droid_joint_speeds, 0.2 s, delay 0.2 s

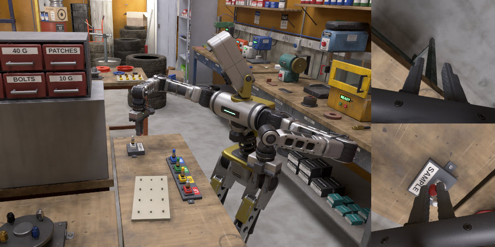R joints 108 66 -100 107 -81 94 -76, 414 -315 120, 0 0 -100, 90 45 0, 13. L joints 98 90 -84 125 -82 101 -136, 310 371 122, 0 0 -100, -15 99 0, 29. Torso joints 393. Base. Camera 1166 985 757, -58 -73 -36, -79 61 4

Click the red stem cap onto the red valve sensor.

[-0.10, -0.65, 0.12, -0.02, 0.08, -0.10, 0.62, 1.00, 0.00, 0.00, 0.00, 0.00, 0.00, 0.00, 0.00, 0.74, 0.000, 0.000, 0.000, 0.00]
